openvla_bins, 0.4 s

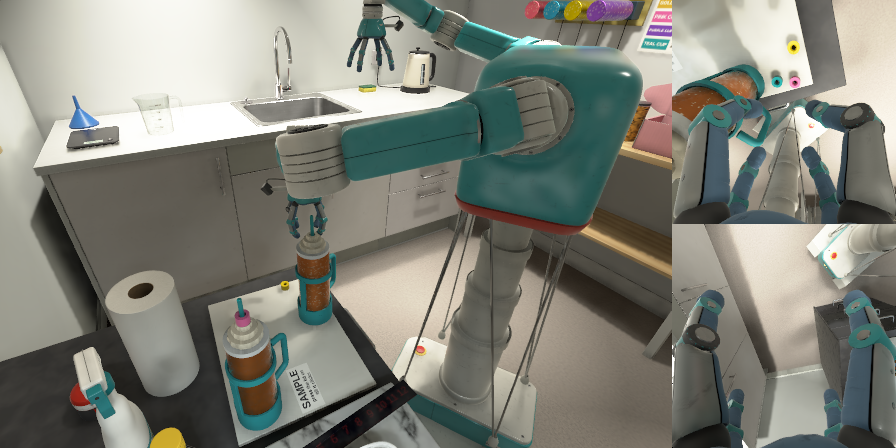R 105 -492 1101, 0 85 52, -50 45 -74, 126, tips 0 -73 123, 72 0 123, 0 72 123, -72 0 123. L -72 10 872, 1 90 43, -79 -26 55, 56, tips 0 35 123, 35 0 123, 0 -35 123, -34 0 123. Base. Camera 662, 0 -85 -53

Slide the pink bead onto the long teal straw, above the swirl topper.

128 128 128 128 128 128 255 128 128 128 128 128 128 128 128 128 128 128 128 128 160 151 128 128 128 114 128 128 128 128 128 128 128 128 128 128 128 128 128 128 128
